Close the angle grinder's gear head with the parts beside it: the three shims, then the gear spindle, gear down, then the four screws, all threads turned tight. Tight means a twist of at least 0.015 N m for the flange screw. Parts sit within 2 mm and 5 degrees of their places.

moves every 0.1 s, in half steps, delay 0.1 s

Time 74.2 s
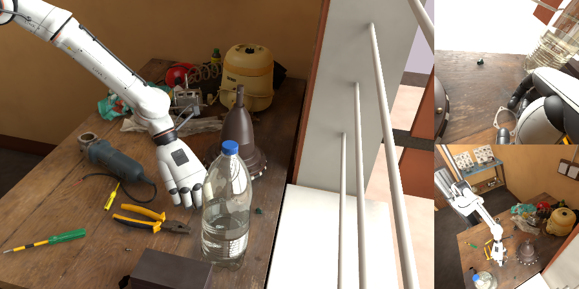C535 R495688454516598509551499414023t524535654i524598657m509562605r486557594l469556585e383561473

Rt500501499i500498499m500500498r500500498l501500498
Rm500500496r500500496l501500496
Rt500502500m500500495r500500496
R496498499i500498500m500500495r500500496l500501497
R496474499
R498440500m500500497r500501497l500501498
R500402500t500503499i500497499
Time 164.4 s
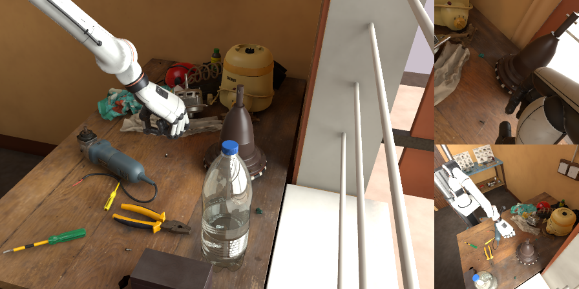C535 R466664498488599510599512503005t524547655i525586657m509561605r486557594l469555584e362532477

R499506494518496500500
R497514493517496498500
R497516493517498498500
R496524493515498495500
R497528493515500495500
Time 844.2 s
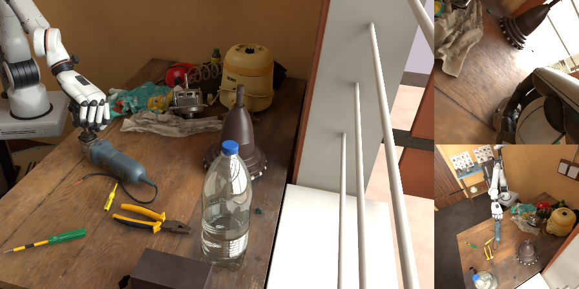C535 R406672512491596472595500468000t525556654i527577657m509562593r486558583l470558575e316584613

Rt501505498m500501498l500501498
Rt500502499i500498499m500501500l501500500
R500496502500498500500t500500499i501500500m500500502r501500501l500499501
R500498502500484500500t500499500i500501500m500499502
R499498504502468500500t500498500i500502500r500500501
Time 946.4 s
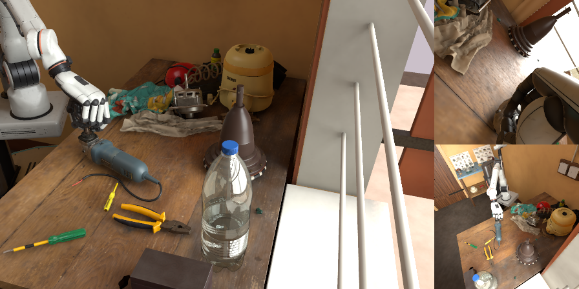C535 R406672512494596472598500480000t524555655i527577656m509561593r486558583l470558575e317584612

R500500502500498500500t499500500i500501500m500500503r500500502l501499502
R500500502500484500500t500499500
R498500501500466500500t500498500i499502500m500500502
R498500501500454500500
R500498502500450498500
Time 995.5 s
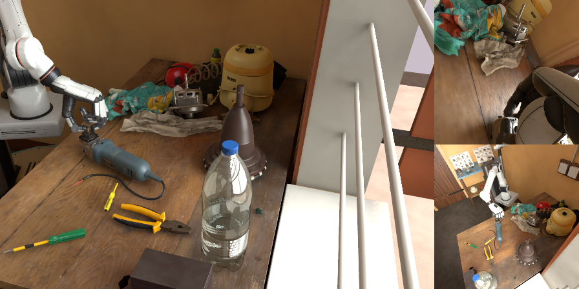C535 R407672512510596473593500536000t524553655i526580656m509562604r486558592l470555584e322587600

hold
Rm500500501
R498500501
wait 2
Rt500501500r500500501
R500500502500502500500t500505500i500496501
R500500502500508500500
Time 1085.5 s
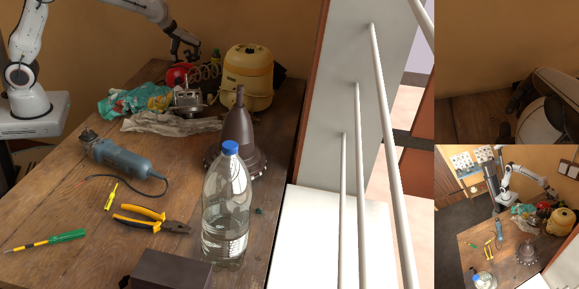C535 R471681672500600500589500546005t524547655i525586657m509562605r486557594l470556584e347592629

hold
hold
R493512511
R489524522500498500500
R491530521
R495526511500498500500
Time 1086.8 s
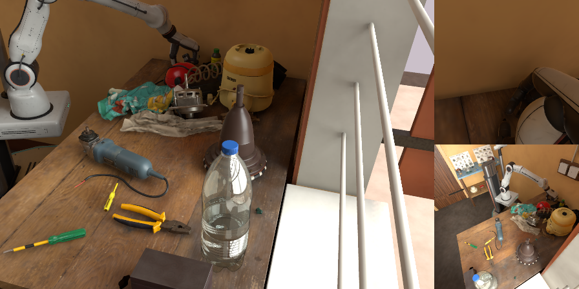C535 R469687676500600500588500547005t524547655i525586657m509562605r486557594l470556584e348593630

R498504500
R499504498
R499506498
R498498500
hold
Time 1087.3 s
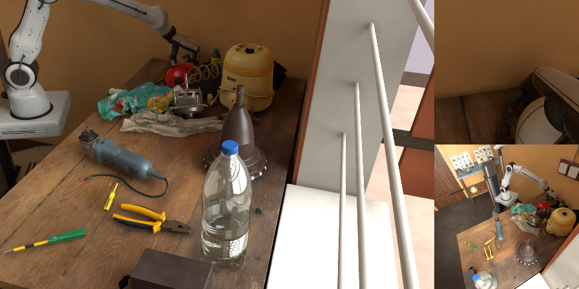C535 R469688676500600500588500547005t524547655i525586656m509562605r486557594l470556584e348593630

hold
R499498498
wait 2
Rt500502500i500499500
Rt500505500i500495500
Rt500505500
Rt500504500i501495500
Rt500503500i501495500
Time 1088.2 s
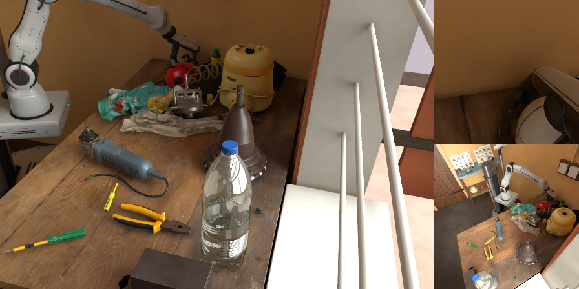C535 R469688676500600500588500547000t524552655i526582657m509561605r486557594l470556584e348593630

Rt500503500i501495500
Rt500504500i500495500
Rt500504500i500496500
R498500500t500500499i500499499
Rt501502498i501497498m500500498r500501498l501500498
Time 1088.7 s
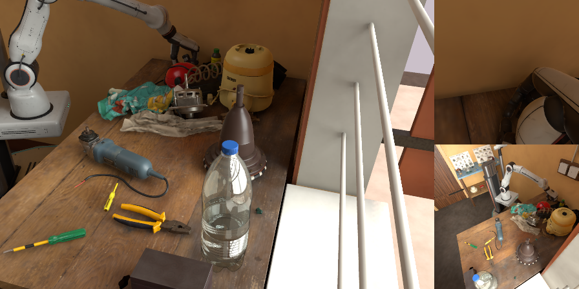C535 R469688676500600500588500547000t524556656i526577658m509561605r486557594l470556584e348593630

Rt501503497i501496497m500499495r500500496l501501496
Rr500500496
Rm500500495r500500496l501501496
Ri500497499m500500495r500500496l500501497
Rm500500496r500500496l500501497
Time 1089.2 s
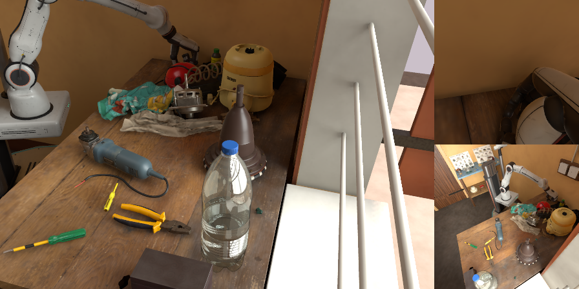C535 R469688676500600500588500547000t524555654i527576656m509561599r486557588l470557579e348593630

R499496498m500500496r499501496l500501497
R499476498500498500500
R497450497500494500500m500501497r500501497l500501497
R489448493500484498500
R482466490502470500500m500502498r500502498
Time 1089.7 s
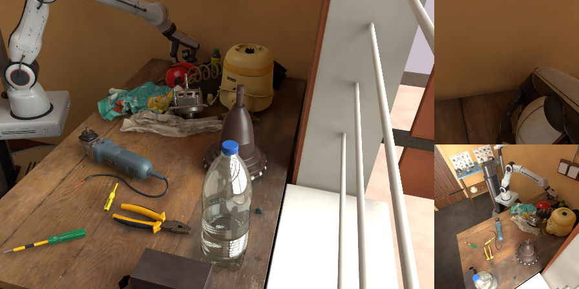C535 R469681676500600500586500550000t524555654i526576657m509562593r486558583l469559575e346591629

R476484488501462502500
R474490488501458502500
R473492485502454500500
R471496483502452500500
R467498484501448502500
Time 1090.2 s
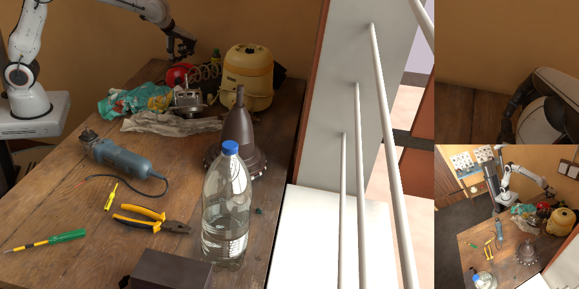C535 R462678672501600500561499579000t524555654i526576657m509563591r486560582l469559574e347592626

R465500484501444504500
R463498481501440504500
R464500479501438504500
R461498481501436504500
R461500481499436504500
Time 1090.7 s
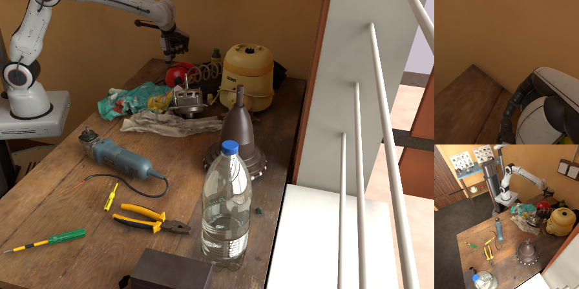C535 R453678668502600500510500600000t524555654i526576657m509563591r486560582l469559574e354595624

R461502481499436504500
R461504481499436506500
R465514484499442506500
R470526487499450506500
R481538492499468506500
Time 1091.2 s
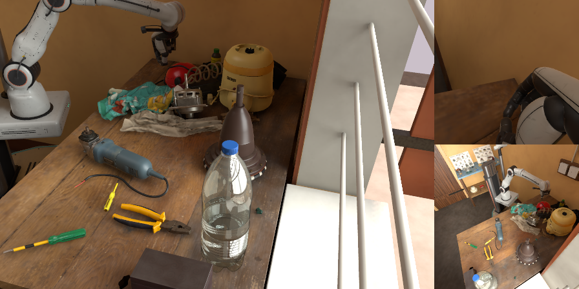C535 R443679663502600501454500589000t524555654i526576657m509563591r486560582l469559574e361600625

R491542496
R497530497
R498512500
R498500500
hold
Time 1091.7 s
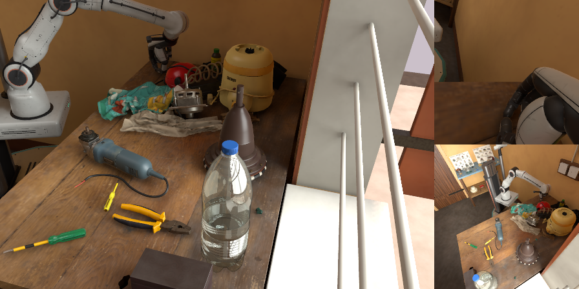C535 R441687662500600500445500584000t524555654i526576657m509563591r486560582l469559574e364602626

hold
hold
R498502500
R498504500
R498504500
R499502498
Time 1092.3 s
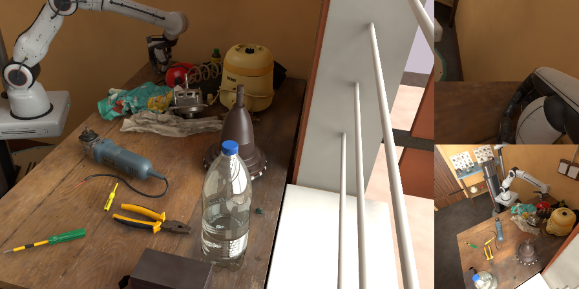C535 R441688662500600500445500584000t524555654i526576657m509563591r486560582l469559574e364602626

R499502498
R500502500
R500502500t500503499i501496498
R498504500
R498498500
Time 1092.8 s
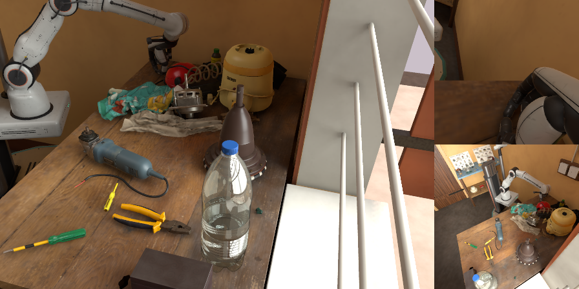C535 R441688662500600500446500584000t524555654i527576656m509563591r486560582l469559574e364602626

hold
hold
hold
hold
hold
Ri500497498
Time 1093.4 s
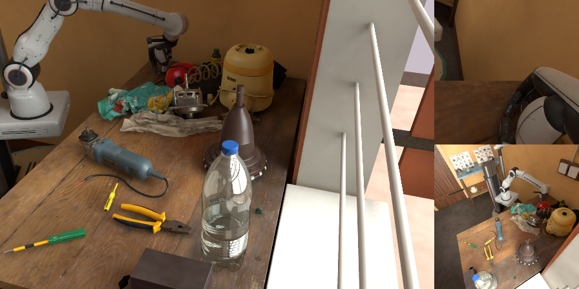C535 R441688662500600500446500584000t524555654i527576656m509563591r486560582l469559574e364602626

Rt500501499i500499499
Rt500499500i500501500
hold
Rt500498500i500502500
Rt500496500i499505500m500499502r500499502l500499502
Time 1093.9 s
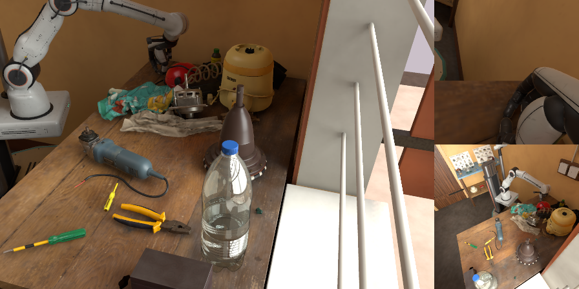C535 R441688662500600500446500584000t524554654i527577656m509563591r486560582l469559574e364602626

Rt500493500i499509500m500499507r500500505l500498505
Rt500495500m500500506r500499505l500499505
Rm500500504r500500505l500500504
Rm500500503r499501504l500500502
Rm500500503r500500503l500500502
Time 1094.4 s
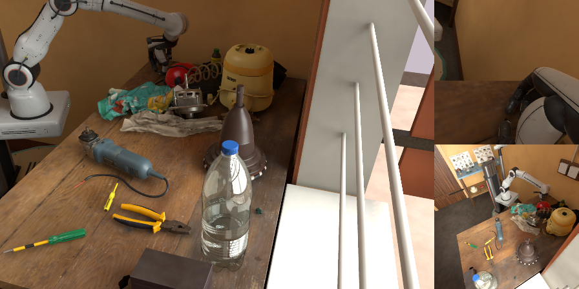C535 R441688662500600500446500584006t524547654i526586656m509562599r486559589l469557580e364602626

Rm500500503r500500503l501500502
Rm499500503l501500502
Rm499500503r500499502
Rm500500503l500499501
Rm500500503r500499501l500499501
R499484498500508500500r500499501
R499468498500520502500l501499501
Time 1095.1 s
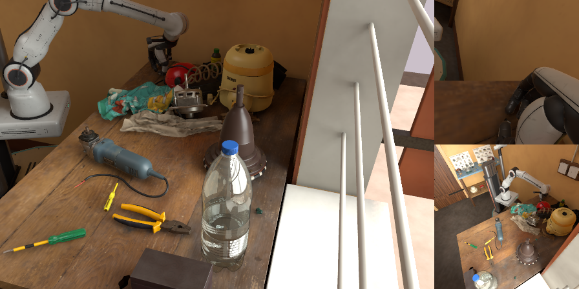C535 R441688662500600500446500584006t524547654i526586657m509562605r486558593l469556583e364602626

R497468497497540503500
R495482497497556503500
R493492496499566504500
R493494496499568504500
R495494495501568504500
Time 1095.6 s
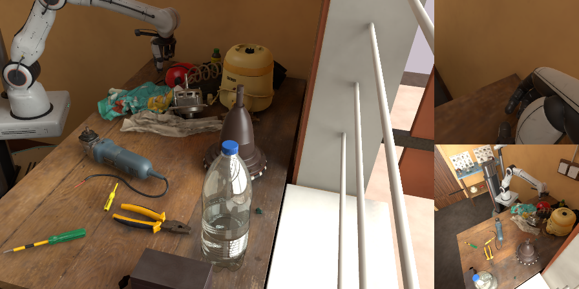C535 R440683662494600499491501600006t524547654i526586657m509562605r486557594l470555584e351594623

R495496495501568502500
R493496494501570502500
R493494496501570502500
R493494494503568503500
R491496494504566501500
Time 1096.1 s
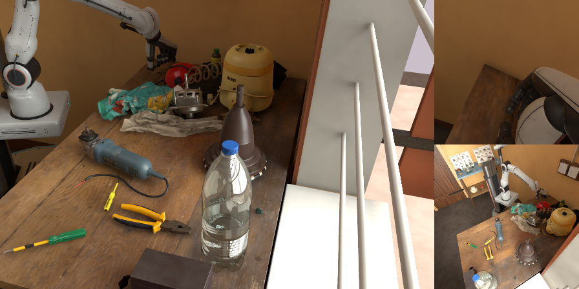C535 R439682661489599506553501585006t524547654i526586657m509562605r486557594l470555584e333587621

R491496494502562500500
R493496496502560500500
R495496497502554499500
R493496496502548499500
R492496498502544500500
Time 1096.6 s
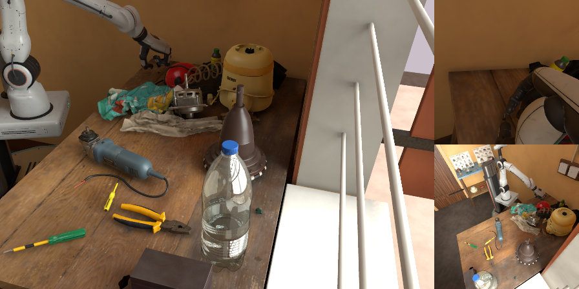C535 R438681660493599515590500543006t524547654i526586657m509562605r486557594l470555584e318584621

R495498497502540500500
R495498497500536498500
R494498499500534500500
R494498499500532500500
R496498499500530500500
